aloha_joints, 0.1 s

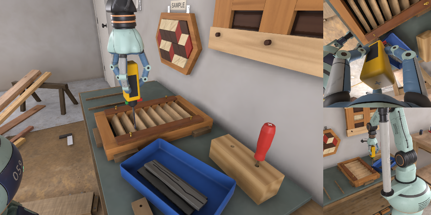R joints -2 12 119 1 42 62, 405 14 1019, 2 1 -100, 49 -87 0, 41, tips 0 -28 146, 23 14 145, -26 16 146. Torso joints 303. Base. Camera 268 -468 1207, 39 79 -47, 90 -44 0
[-0.029, 0.214, 2.070, 0.010, 0.739, 1.077, 0.29, 0.000, -0.028, 0.146, 0.023, 0.014, 0.145, -0.026, 0.016, 0.146, 0.303, 0.000, 0.000, 0.000]

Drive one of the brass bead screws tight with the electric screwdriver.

[-0.050, 0.200, 2.105, 0.013, 0.723, 1.095, 0.18, 0.000, -0.001, 0.133, -0.008, -0.004, 0.126, 0.007, -0.005, 0.126, 0.303, 0.000, 0.000, 0.000]
